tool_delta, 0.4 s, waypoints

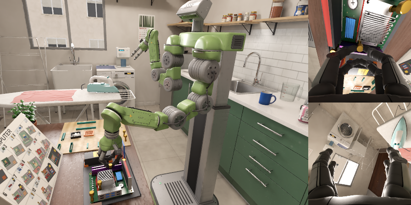R -125 143 1651, -45 62 65, -54 39 -75, 126, tips 18 -74 147, 18 74 147, -18 74 147, -18 -74 147. L -182 543 695, -13 98 11, -85 -6 -52, 11, tips 18 14 147, 18 -13 146, -18 -5 143, -18 5 143. Base. Camera 1381, 1 34 94, 100 -4 0

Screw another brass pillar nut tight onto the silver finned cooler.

R500500500t500500500m500500500r500500500 L501496500505499527489t500474486i500535479m500525485r500475485 B500500500
